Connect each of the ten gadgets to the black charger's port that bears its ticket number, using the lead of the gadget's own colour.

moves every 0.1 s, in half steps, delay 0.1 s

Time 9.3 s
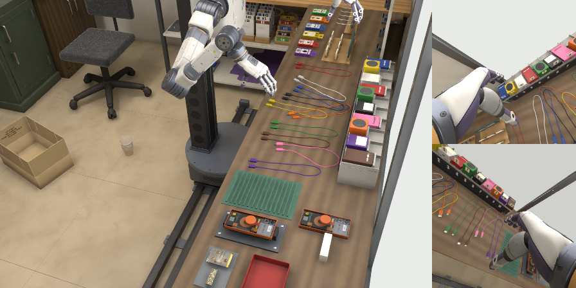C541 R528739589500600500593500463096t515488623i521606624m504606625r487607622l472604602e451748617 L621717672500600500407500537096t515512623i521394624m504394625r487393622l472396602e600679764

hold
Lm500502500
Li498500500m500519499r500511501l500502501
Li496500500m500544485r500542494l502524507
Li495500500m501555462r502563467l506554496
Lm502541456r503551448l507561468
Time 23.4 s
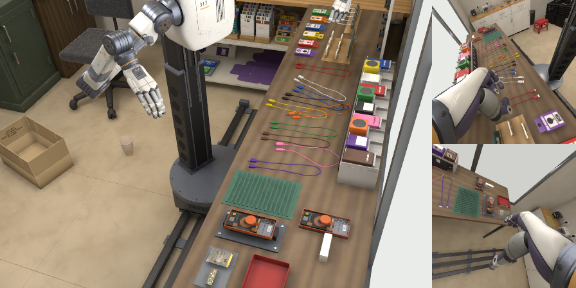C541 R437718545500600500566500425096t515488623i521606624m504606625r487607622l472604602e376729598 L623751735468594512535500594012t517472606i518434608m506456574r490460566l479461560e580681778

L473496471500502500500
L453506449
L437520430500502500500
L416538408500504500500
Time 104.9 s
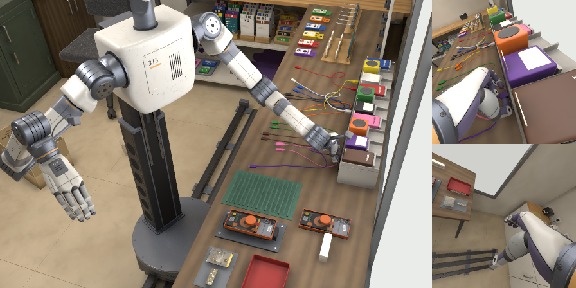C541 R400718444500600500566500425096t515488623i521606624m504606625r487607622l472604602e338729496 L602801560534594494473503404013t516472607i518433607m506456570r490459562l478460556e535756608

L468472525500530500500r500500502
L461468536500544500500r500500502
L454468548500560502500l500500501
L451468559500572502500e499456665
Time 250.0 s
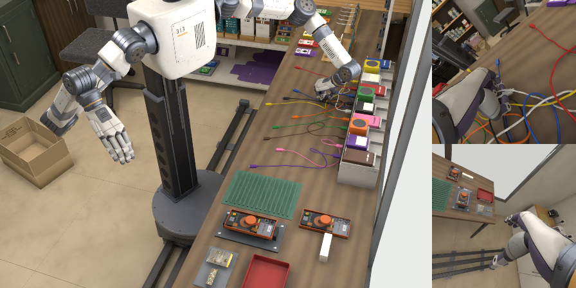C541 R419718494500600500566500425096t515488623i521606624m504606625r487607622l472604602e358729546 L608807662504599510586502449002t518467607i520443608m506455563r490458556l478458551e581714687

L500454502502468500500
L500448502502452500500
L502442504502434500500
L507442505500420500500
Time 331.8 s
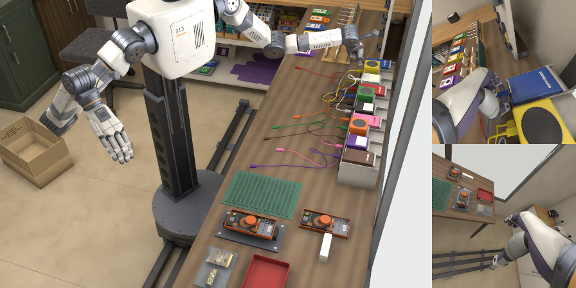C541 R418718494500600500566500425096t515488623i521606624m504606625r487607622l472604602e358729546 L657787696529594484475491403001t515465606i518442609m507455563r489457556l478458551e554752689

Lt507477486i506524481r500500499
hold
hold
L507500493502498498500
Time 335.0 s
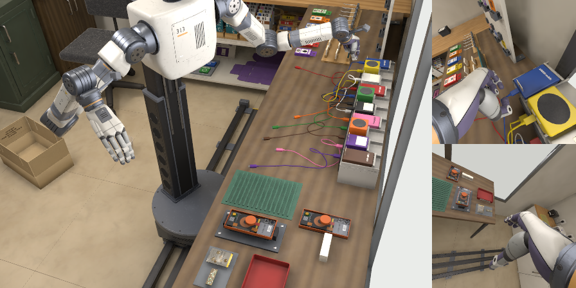C541 R419718494500600500566500425096t515488623i521606624m504606625r487607622l472604602e358729546 L648779698527594481454495411011t517472606i517434608m506457573r490460564l478461559e546754698

L432474525500584498500m500500501r500500502e412486593
L434480522500586498500e420474588
L436486520500586498500
L440488520500586498500
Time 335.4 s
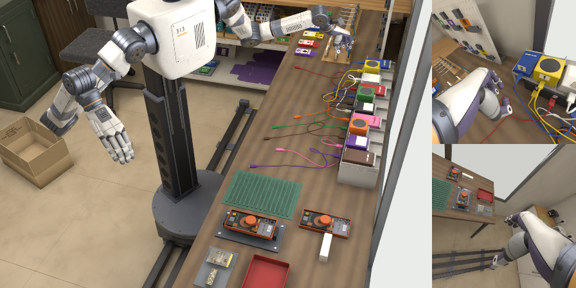C541 R419718494500600500566500425096t515488623i521606624m504606625r487607622l472604602e358729546 L634774702512595470412496453011t517471606i517434608m506457574r490460566l479461560e529752716

L442492520498586500500
L443494517498586500500
L443498515498586500500
L443500513498588498500
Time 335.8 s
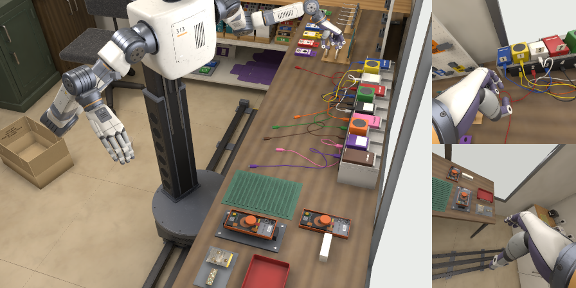C541 R419718494500600500566500425096t515488623i521606624m504606625r487607622l472604602e358729546 L621772705493595468401497512011t517471606i517434608m506457574r490460566l479461560e520744728

L443502513498590500500
L445504511498588500500
L447506511498588500500
L447508511498590502500
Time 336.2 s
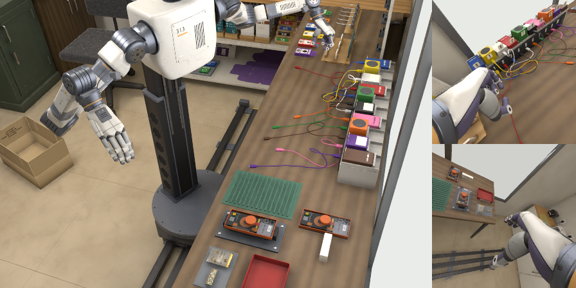C541 R419718494500600500566500425096t515488623i521606624m504606625r487607622l472604602e358729546 L608772708476594477427498569011t517471606i517434608m506457574r490460566l479461560e523738732

L449510509498590502500
L449512509498590502500e543460508
L451516509498588502500e539452512
L455520508498586502500e538440514
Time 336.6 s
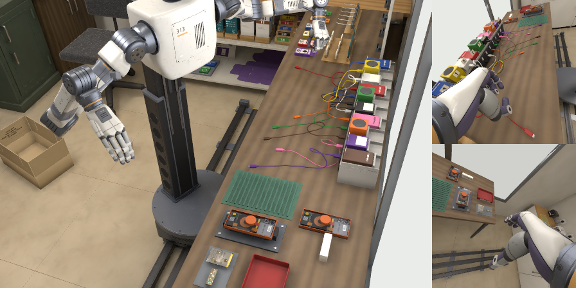C541 R419718494500600500566500425096t515488623i521606624m504606625r487607622l472604602e358729546 L597774711467594495482499598011t517471606i517434608m506457574r490460566l479461560e531731733

L462522506498574502500e533452509
L472520503500560502500e528474499
L484518502500542500500e520490496
L494514501500528500500
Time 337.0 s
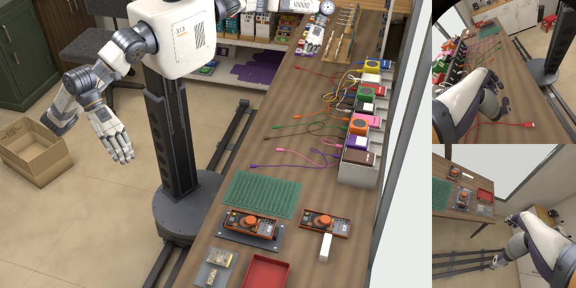C541 R419718494500600500566500425096t515488623i521606624m504606625r487607622l472604602e358729546 L590779713467594511531500595011t517471606i517434608m506457574r490460566l479461560e538722735

L498510500500514500500
hold
hold
hold
B498504500
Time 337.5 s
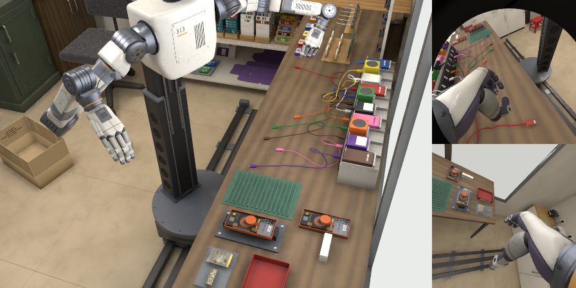C541 R419718494500600500566500425096t515488623i521606624m504606625r487607622l472604602e358729546 L590780713469594514540500592011t517471606i517434608m506457574r490460566l479461560e540721734

B493515500
B486528500
B482535500
L503506512 B483532500
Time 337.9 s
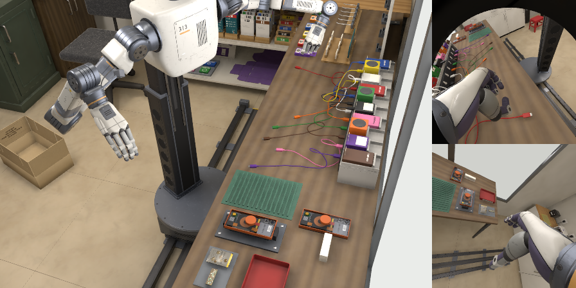C541 R422719501500600500566500425096t515488623i521606624m504606625r487607622l472604602e360729552 L593780720469594514540499592011t517471606i517434608m506457574r490460566l479461560e543721741

B489520500
hold
hold
hold
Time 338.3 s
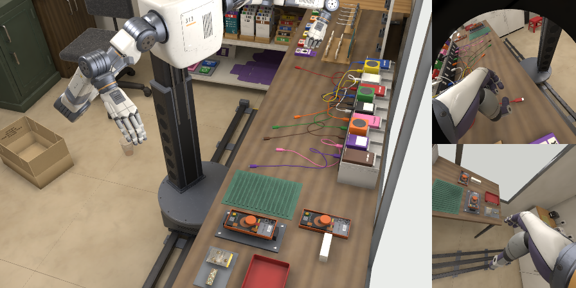C541 R425717511500600499566499425096t515488623i521606624m504606625r487607622l472604602e364729562 L596781730468594513539500592011t517471606i517434608m506457574r490460566l479461560e546721751

hold
hold
hold
hold
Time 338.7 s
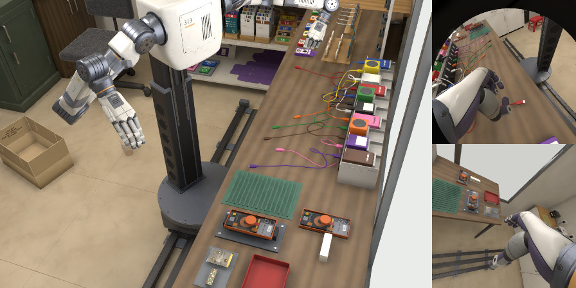C541 R425718510500600500566500425096t515488623i521606624m504606625r487607622l472604602e364729562 L596780729469594514540500592011t517471606i517434608m506457574r490460566l479461560e546721750

hold
hold
hold
L500506504
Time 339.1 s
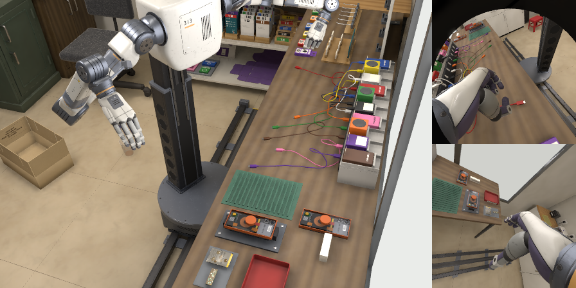C541 R425718509500600500566500425096t515488623i521606624m504606625r487607622l472604602e364729562 L596780728469594514540500592011t517471606i517434608m506457574r490460566l479461560e546721750

L500516502
L500542500e512494497
L500570502e519498490
L500586504e520512482
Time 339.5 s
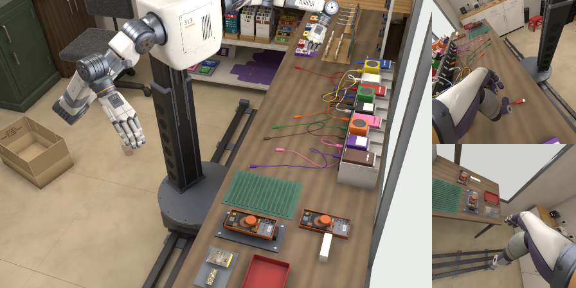C541 R425718510500600500566500425096t515488623i521606624m504606625r487607622l472604602e364729562 L596786729468594514540500592011t517471606i517434608m506457574r490460566l479461560e547721750

L500584502
L500564502
L500542500
L500520500
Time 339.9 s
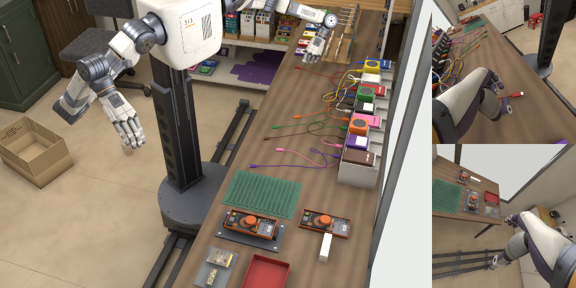C541 R425718510500600500566500425096t515488623i521606624m504606625r487607622l472604602e364729562 L596801729468594514539500592011t517471606i517434608m506457574r490460566l479461560e551725746

hold
L500500500
hold
hold
L492506501500512500500
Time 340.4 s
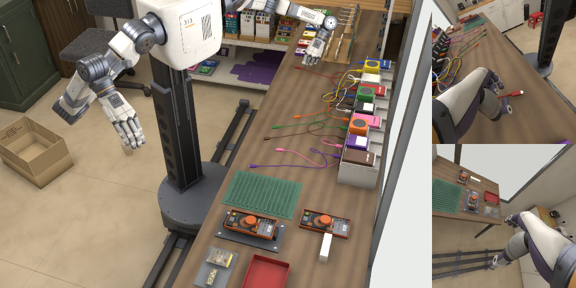C541 R425718510500600500566500425096t515488623i521606624m504606625r487607622l472604602e364729562 L596803729469594514540500592011t517471606i517434608m506457574r490460566l479461560e551727744

L484514500500522500500
L482516500498526500500
L482516502498524500500
L482520506500516500500
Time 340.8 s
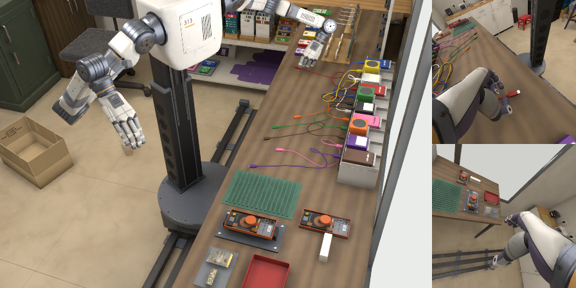C541 R425718510500600500566500425096t515488623i521606624m504606625r487607622l472604602e364729562 L593806729471594517552500585011t517471606i517434608m506457574r490460566l479461560e551727744

L483524508
L489522507
L494518503
L500514500
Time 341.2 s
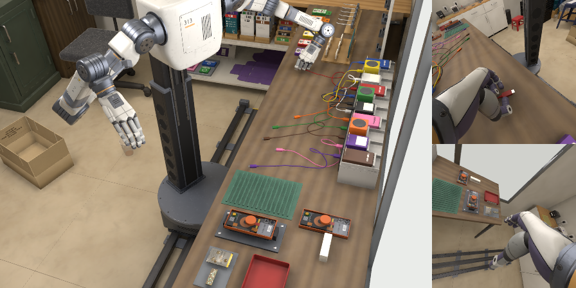C541 R425718510500600500566500425096t515488623i521606624m504606625r487607622l472604602e364729562 L590810731472594519556500583011t517471606i517434608m506457574r490460566l479461560e550729744

L500512500
L500510500
L500508500
L500506500
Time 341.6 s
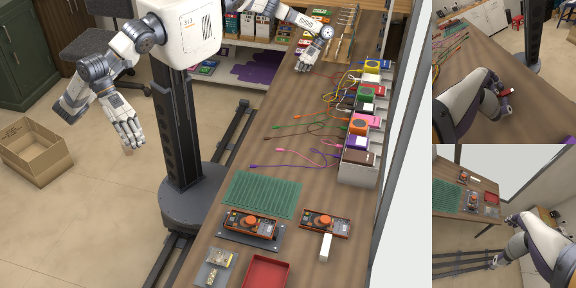C541 R425718510500600500566500425096t515488623i521606624m504606625r487607622l472604602e364729562 L590812731472594519556500583011t518471606i517434608m506457574r490460566l479461560e551730743

hold
hold
Lt500496501i501504501
hold
L500504500i500505500
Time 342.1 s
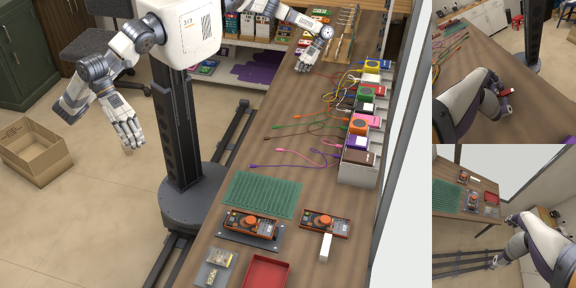C541 R425718510500600500566500425096t515488623i521606624m504606625r487607622l472604602e364729562 L590812731472594519556500583009t518470606i518436608m506457574r490460566l479461560e551730742

Lt499497500i500505500
Li500505500
Lt499498500i500505500
Lt499500500i500501500
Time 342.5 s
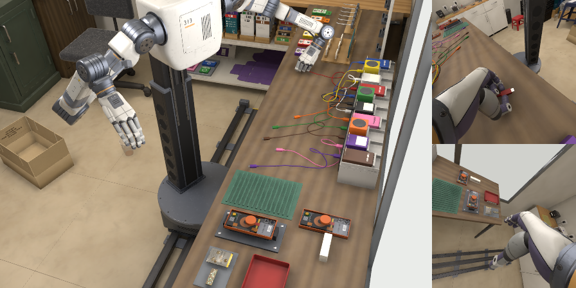C541 R425718510500600500566500425096t515488623i521606624m504606625r487607622l472604602e364729562 L590812730472594519556500583003t518467606i518441608m506457574r490460566l479461560e551730742

Lt500499499i501502499m500500499l500500499
L500504502t500496497i501504497m500500497r500500497l500500497
Lt500494497i501506497l501500497
Lm500500497r500500497
Lt500494498i501508497m500500497r500500497l501499497
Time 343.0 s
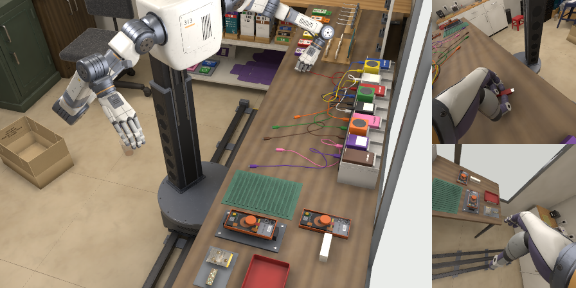C541 R425718510500600500566500425096t515488623i521606624m504606625r487607622l472604602e364729562 L590812731472594519556500583002t518466605i519442607m506456572r490460563l479461558e551730742

Lm500500497
L500504500m500500497r500500497
Lm500500497r500499497l500500498
hold
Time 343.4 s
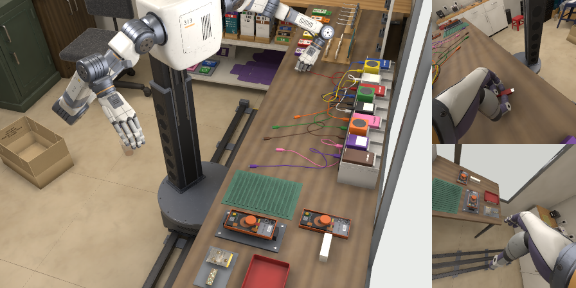C541 R425718510500600500566500425096t515488623i521606624m504606625r487607622l472604602e364729562 L590812731472594519556500583002t518466606i518442607m506456568r490460560l479460555e551730742

Lm500500497r500499497l500500498
hold
hold
L500498500m500499498r499499499l500499499
L500494500
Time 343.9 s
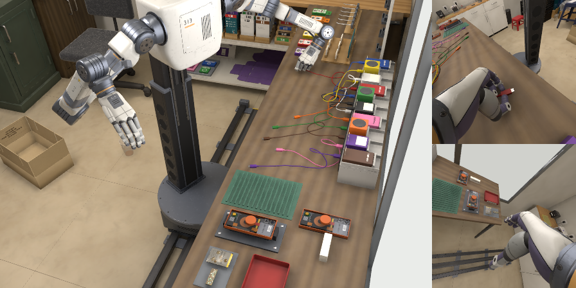C541 R425718510500600500566500425096t515488623i521606624m504606625r487607622l472604602e364729562 L590812730472594519556500583002t518466606i518442607m506456565r490459557l479460552e551730742

L500486500i501506497r500499499
L500476500500498500500t500497499i501504498r500498499l500499499
L500466500500492500500t500498499r500499500l500499500
L502458498500486500500m500500501r500500501l500500501
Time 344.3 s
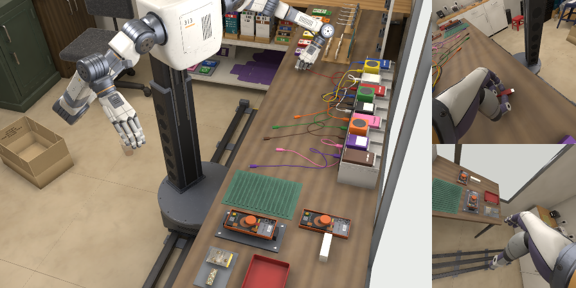C541 R425718510500600500566500425096t515488623i521606624m504606625r487607622l472604602e364729562 L590810731472594519556500583002t518466606i518442608m506455563r490458556l478459551e550729744

L505448489500472500500i500503498m500500502
L506438481500458502500r500500501
L511436467500442502500i501504498
L516436452498428500500l501500500
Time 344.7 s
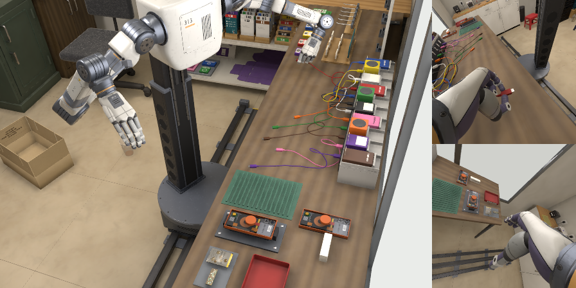C541 R425718510500600500566500425096t515488623i521606624m504606625r487607622l472604602e364729562 L591799728469594513539500592002t518466606i518442608m506455565r490458557l478459552e545725749

L519444444498420500500t501497499i501505498m500500499e434510522
L518454440500416500500t501496498i501505497r500500499e431514519
L520466436500416500500t501495498i501506497l500500499e431520513
L522472434498416500500t500494497i501507496m500500499e426540499
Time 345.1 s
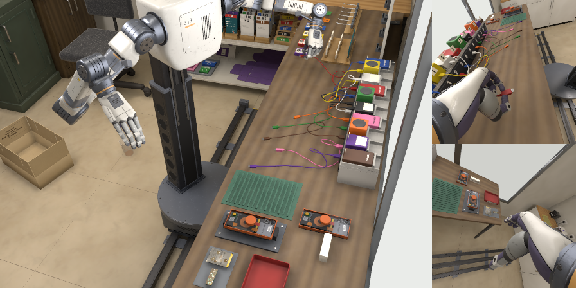C541 R425718510500600500566500425096t515488623i521606624m504606625r487607622l472604602e364729562 L594787717466594495486500599002t518466606i519442608m506455564r490457557l479459552e532727753

L522478432498416500500t500493497r500499499e426552487
L521484430498416500500e432544484
L523488427500416500500e445530487
L523492427500416500500e456526486
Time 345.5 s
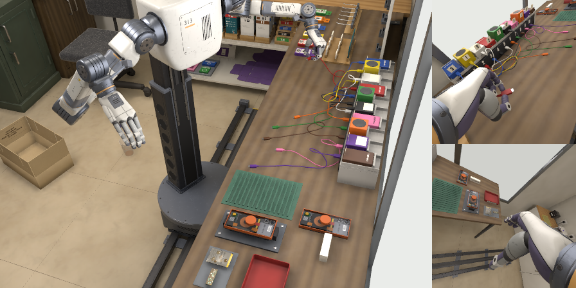C541 R425718510500600500566500425096t515488623i521606624m504606625r487607622l472604602e364729562 L599782702475594476433501574002t518466606i518442608m506455563r490457556l478459551e518735752

L523494427500418498500e469540475
L523496425498418498500e479564450
L525500423498416498500e492592418
L529502423500416498500e505606387
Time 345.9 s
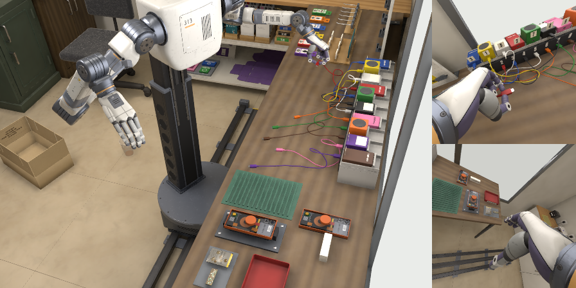C541 R425718510500600500566500425096t515488623i521606624m504606625r487607622l472604602e364729562 L604781687493594466403501524002t518466606i518442608m506455563r490457556l478459551e511744747

L533504425502416500500
L533506425502416500500
L535510424502414500500
L537514422502416500500e552554334
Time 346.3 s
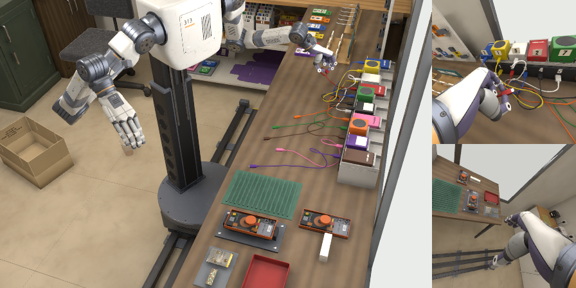C541 R425718510500600500566500425096t515488623i521606624m504606625r487607622l472604602e364729562 L611781671513594468406502466002t518466606i518442608m506455563r490457556l478459551e514764720

L541518426502420500500e564528351
L544520430502424500500e574508370
L543518442502434500500e570496387
L540518456502448500500e555488404
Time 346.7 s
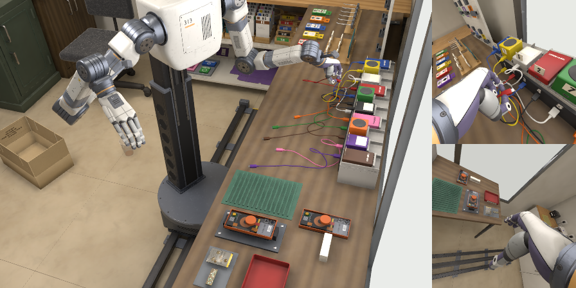C541 R425718510500600500566500425096t515488623i521606624m504606625r487607622l472604602e364729562 L620784656529594480440502420002t518466606i518442608m506455563r490457556l478459551e527772689

L531516471502464502500e540486430
L523512484500476502500t501496498i501505497
L514506495500488500500t501498499i501503498
Lm500500501r500501501
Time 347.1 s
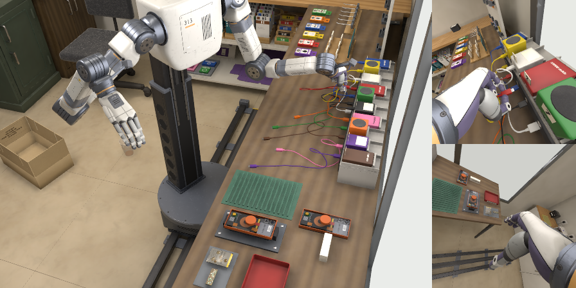C541 R425718510500600500566500425096t515488623i521606624m504606625r487607622l472604602e364729562 L627788649533594490465503406002t518466606i518442608m506455563r490457556l478459551e536769674

L500500500t500498499l501500501
hold
hold
L510500497502502500500t500497499i500504498
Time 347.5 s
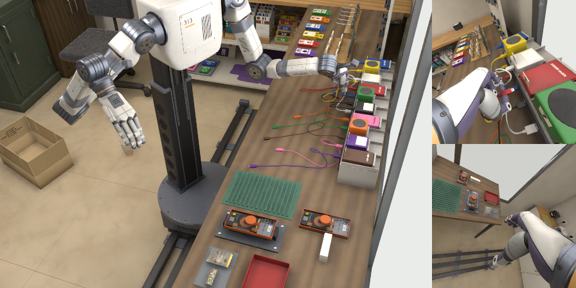C541 R425718510500600500566500425096t515488623i521606624m504606625r487607622l472604602e364729562 L628788649534594491467503406002t519466606i519442608m506455564r490458557l479459552e536769673

L520498494504502502500i500505498
L525498492t500496498m500500499r499499499l500500499
L523498492502502502500t500495498
L517500492i501506497
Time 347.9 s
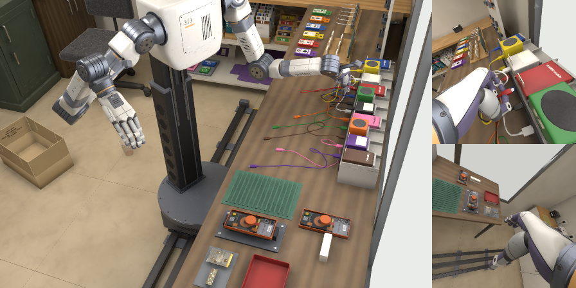C541 R425718510500600500566500425096t515488623i521606624m504606625r487607622l472604602e364729562 L631788648533594492466504406002t519466606i518442608m506455564r490457557l479459552e539768671

L512500495
L508500497
L508498497
L506500497
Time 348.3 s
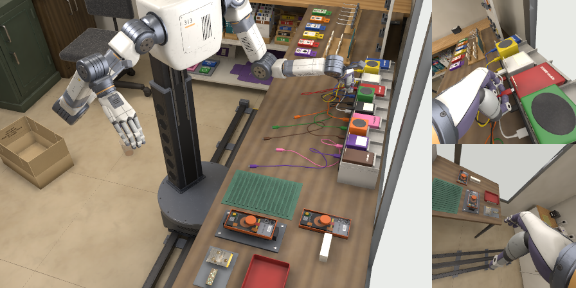C541 R425718510500600500566500425096t515488623i521606624m504606625r487607622l472604602e364729562 L634788647532594493465505406002t518466606i518442608m506455563r490457556l478459551e542767670

L506500497
L506500499
L506500497
L506500497t501494497i501507496
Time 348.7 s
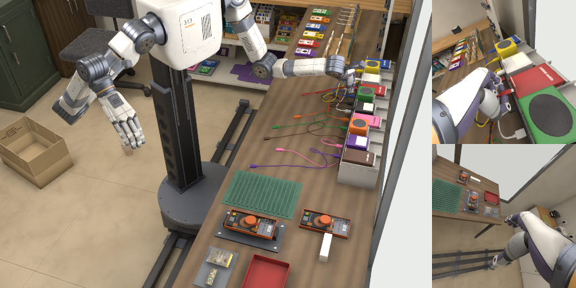C541 R425718510500600500566500425096t515488623i521606624m504606625r487607622l472604602e364729562 L635787647532594493465505406002t518466606i518442608m506455563r490457556l478459551e542766669

Lt501492497i502508496
Lt501491496i502510495
Lt501490495
Lt502489495i502512494
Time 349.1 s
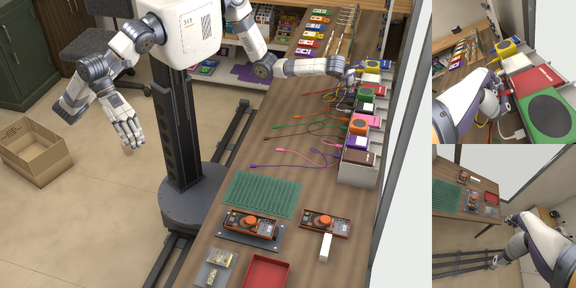C541 R425718510500600500566500425096t515488623i521606624m504606625r487607622l472604602e364729562 L635787647532594493465505406002t517466606i519442608m506455563r490457556l478459551e543766669

hold
L502502498498498502500t503483491i503517489
L502502496496496502500t504477485i504523483
L502502496492492505500
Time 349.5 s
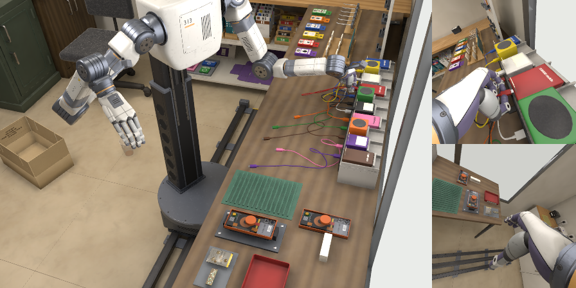C541 R425718510500600500566500425096t515488623i521606624m504606625r487607622l472604602e364729562 L635787647532594492466504406001t517465606i520442609m506455563r490457556l478459551e543766669

L502500496490492505500t504476484i505523482
L504500498492494505500
L504502498496496502500i506524482
L506502495
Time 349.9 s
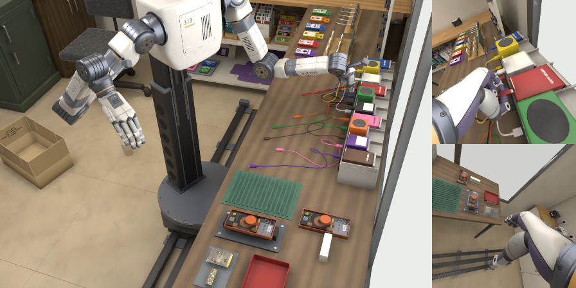C541 R425718510500600500566500425096t515488623i521606624m504606625r487607622l472604602e364729562 L635787646530595489471498404001t516465606i518442609m506455563r490457556l478459551e544765667

L506502495498498502500
L508502495
L509502493496498502500
L511502493
